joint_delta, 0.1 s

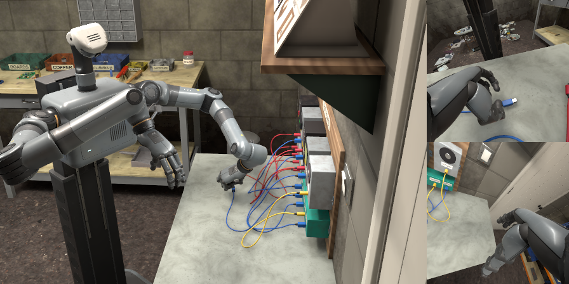R joints 80 59 -49 113 -113 95 -114, 502 -50 342, 0 0 -100, 100 0 0, 96, tips 17 -13 122, 29 106 123, 6 107 125, -18 107 121. L joints 23 72 -38 104 97 -104 -91, 371 386 41, -21 35 -91, 68 73 13, 9, tips 17 -29 107, 26 -64 109, 6 -44 75, -13 -40 67. Torso joints 705. Base. Camera 1384 -763 1002, -62 64 -45, 73 68 -3

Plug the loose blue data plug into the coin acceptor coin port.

R500501501501501500501500 L513479474463476510479499t501500500i500500500m500500500r500500500 B500500500
